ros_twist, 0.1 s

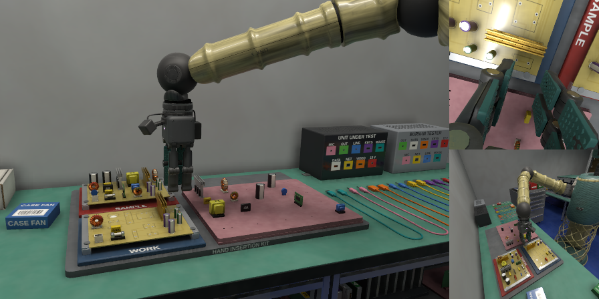R 838 -109 103, 0 1 -100, 97 -25 0, 34. Camera 144 251 359, 80 -56 -23, -57 -82 3

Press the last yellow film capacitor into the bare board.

twist: {linear: {x: 0.021, y: -0.252, z: -0.019}, angular: {x: 0.00, y: 0.00, z: 0.00}}
gripper: {position: 0.034}
